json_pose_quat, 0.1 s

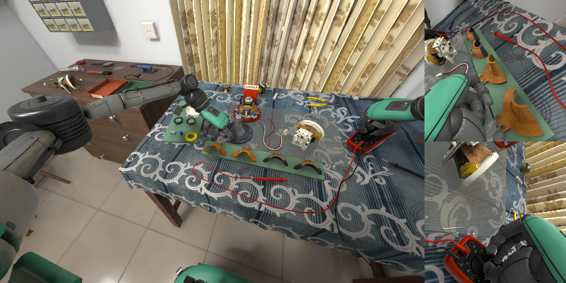R 668 -322 90, 30 -31 -90, 58 81 -8, 8, tips 17 36 122, 24 62 125, 6 55 124, -10 41 62, -21 40 55. L 557 157 30, -8 -2 -100, 8 100 -2, 24, tips 16 -20 107, 17 -74 108, 6 -43 74, -10 -40 66, -21 -39 60. Base. Head 18 36. Camera 174 27 469, 63 25 -74, 30 -95 -7
{"right": {"position": [0.668, -0.322, 0.090], "rotation": [0.194, 0.288, 0.932, -0.105], "gripper": 0.008, "thumb": [0.017, 0.036, 0.122], "index": [0.024, 0.062, 0.125], "middle": [0.006, 0.055, 0.124], "ring": [-0.010, 0.041, 0.062], "little": [-0.021, 0.040, 0.055]}, "left": {"position": [0.557, 0.157, 0.030], "rotation": [0.038, -0.042, -0.998, 0.010], "gripper": 0.024, "thumb": [0.016, -0.020, 0.107], "index": [0.017, -0.074, 0.108], "middle": [0.006, -0.043, 0.074], "ring": [-0.010, -0.040, 0.066], "little": [-0.021, -0.039, 0.060]}, "base": [0.000, 0.000, 0.000], "head": [0.315, 0.627]}

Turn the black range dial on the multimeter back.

{"right": {"position": [0.660, -0.313, 0.114], "rotation": [0.193, 0.288, 0.932, -0.105], "gripper": 0.015, "thumb": [0.015, 0.032, 0.124], "index": [0.024, 0.063, 0.125], "middle": [0.006, 0.062, 0.125], "ring": [-0.010, 0.041, 0.064], "little": [-0.021, 0.040, 0.057]}, "left": {"position": [0.556, 0.157, 0.030], "thumb": [0.017, -0.020, 0.107], "middle": [0.006, -0.044, 0.073], "ring": [-0.010, -0.040, 0.065]}, "base": [0.000, 0.000, 0.001]}
